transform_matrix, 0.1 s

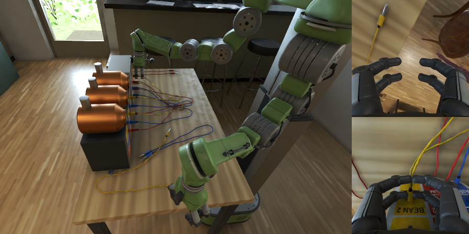R 585 -454 78, 6 0 -100, -4 100 0, 0, tips 18 -4 129, 18 11 129, -18 11 130, -18 -12 130. L 420 399 100, 0 0 -100, -49 87 0, 34, tips 18 25 131, 18 -25 131, -18 -25 130, -18 25 131. Base. Camera 519 620 672, -14 -74 -66, -99 13 6
right matrix: -0.997 -0.042 0.063 0.585 -0.042 0.999 0.003 -0.454 -0.063 0.000 -0.998 0.078; gripper: 0.000; thumb: 0.018 -0.004 0.129; index: 0.018 0.011 0.129; middle: -0.018 0.011 0.130; ring: -0.018 -0.012 0.130
left matrix: -0.873 -0.487 -0.001 0.420 -0.487 0.873 0.001 0.399 0.001 0.001 -1.000 0.100; gripper: 0.034; thumb: 0.018 0.025 0.131; index: 0.018 -0.025 0.131; middle: -0.018 -0.025 0.130; ring: -0.018 0.025 0.131
base: 0.000 0.000 0.000

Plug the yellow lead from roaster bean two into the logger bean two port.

right matrix: -0.997 -0.044 0.062 0.581 -0.044 0.999 0.003 -0.453 -0.063 0.000 -0.998 0.083; gripper: 0.033; thumb: 0.018 -0.027 0.131; index: 0.018 0.026 0.131; middle: -0.018 0.025 0.131; ring: -0.018 -0.026 0.131
left matrix: -0.873 -0.487 -0.003 0.420 -0.487 0.873 0.001 0.400 0.002 0.002 -1.000 0.100; gripper: 0.033; thumb: 0.018 0.024 0.131; index: 0.018 -0.026 0.131; ring: -0.018 0.024 0.131
